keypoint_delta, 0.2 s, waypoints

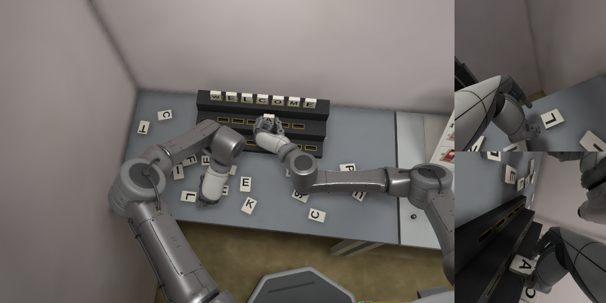R 68 1112 520, 11 36 92, -99 0 12, 17, tips 15 28 134, 16 73 135, 7 48 68, -12 47 60. L -154 1174 297, -36 93 4, 13 0 99, 22, tips 14 -24 134, 16 -78 135, 7 -47 80, -11 -44 71. Base. Camera 2088, -5 94 35, 100 6 0

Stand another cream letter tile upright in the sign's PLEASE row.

R500506499484501502514500499t501508498i501493498m500500500r500500500 L481517502502501505500500496t499502500i500498500m500500500r500499500 B500500500
